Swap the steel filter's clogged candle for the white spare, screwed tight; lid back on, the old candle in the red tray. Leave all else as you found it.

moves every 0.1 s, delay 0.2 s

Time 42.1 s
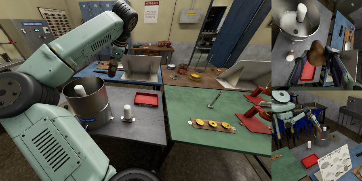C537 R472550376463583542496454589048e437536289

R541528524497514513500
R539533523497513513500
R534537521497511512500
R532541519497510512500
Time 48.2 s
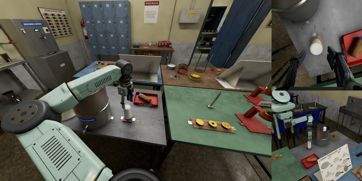C537 R486608357500600500547500588065e426559290

R500508500
R500517500
R500526500
R500530499
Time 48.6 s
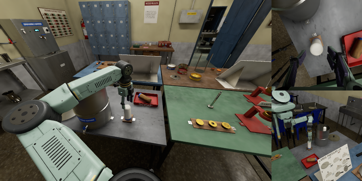C537 R486610357500600500547500588065e426560290

R499527499
R499519499
R500509500
R500503500
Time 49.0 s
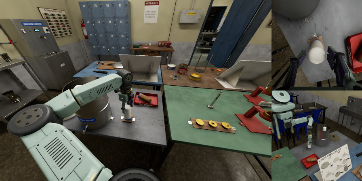C537 R486621356500600500547500588066e425565290

hold
R500500500500500500473
hold
R500500500
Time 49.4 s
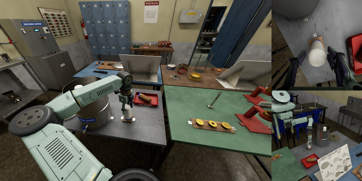C537 R486623356500600500547500588065e424566290

hold
hold
hold
hold
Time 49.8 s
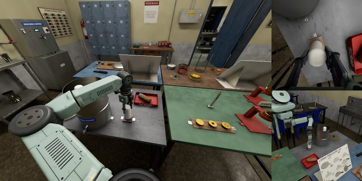C537 R486623356500600500547500588048e424566290

hold
hold
hold
R500491500
R500479500
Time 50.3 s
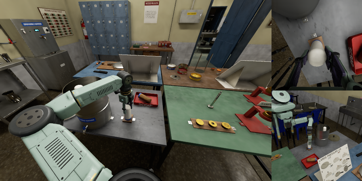C537 R486623356500600500547500588048e424566290

R499464500503496501500
R498454499506492501500
R497446498508487501500e500474486
R496446498510484501500
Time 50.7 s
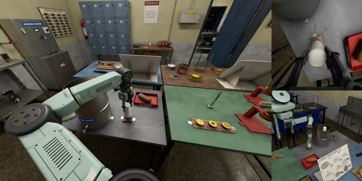C537 R486615356500600501545499589048e425562289

R496446499511483501500
R495446498511484500500
R494446498510485499500
R493445497511485499500
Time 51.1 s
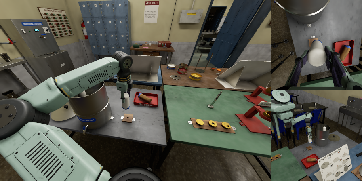C537 R484593356496599515525486596048e425550282

R492446496510485498500e503479482
R491447496510486498500e503484485
R488448496510487498500e501494493
R484449495509486498500e501494492
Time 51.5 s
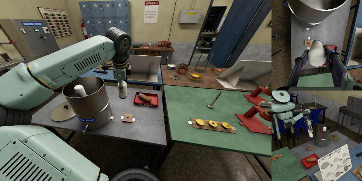C537 R481570354493596529504471596048e426540274

R474456497508485497500e499497492
R463464500507483497500e496502493
R453479503504483498500e493507492
R448491504502483498500e493505489
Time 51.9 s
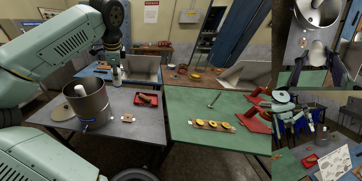C537 R474549353490591539484460590048e427537270

R445499505501483498500
R447503506500484498500
R453513508496483496500
R464523508492483492500e500503504
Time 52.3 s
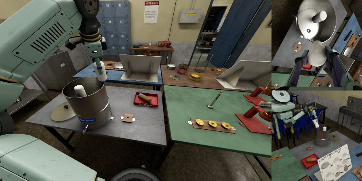C537 R454544354484590540461457582048e424540266

R478533509488485490500e502504513
R489538508485486488500
R495540508484488489500
R497542508485488490500e504508522
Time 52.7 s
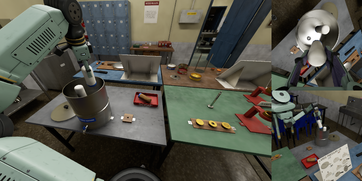C537 R438553357486596525438472574048e423541268

R498541506488490493500e503504512
R498538503493493495500
R499529501497496498500
R499523500499498499500
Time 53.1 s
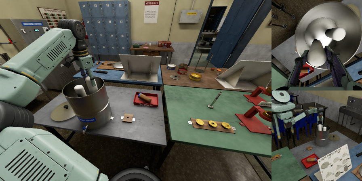C537 R436571360498600503424497565048e425544276

R501511500500499500500
hold
R500499500
hold
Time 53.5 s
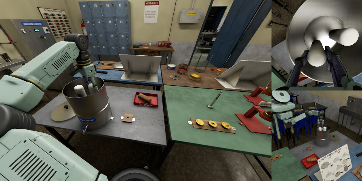C537 R436581361500600500422500562048e423548276

hold
hold
R501503499
R501508499
R500509499
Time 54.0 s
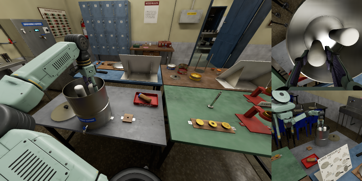C537 R436581361500600500421500562048e423548276

R500507500
R500506500
R500506500500504500500
R500504500500522500500
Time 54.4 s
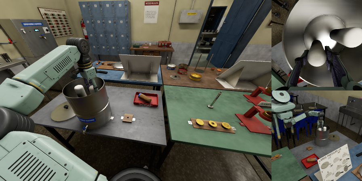C537 R436584361500600500421500562048e422550275

R500502500500542500500
R500502500500552500500e500500499
R500502500500555500500
R500502500500554500500
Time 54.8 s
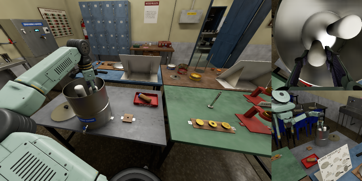C537 R436585361500600500452500588048e421552276

R500502500500556500500e500499499
R500502500500555500500
R500502500500555500500
R500502500500555500500e499501500
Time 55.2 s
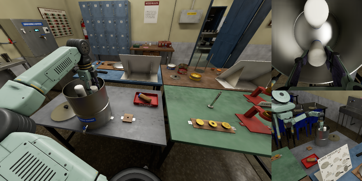C537 R436585361500600500527500596048e421551276

R501502500500555500500e500497498
R501502500500555500500
R500502500500556500500e499504501
R500501500500555500500e501497499
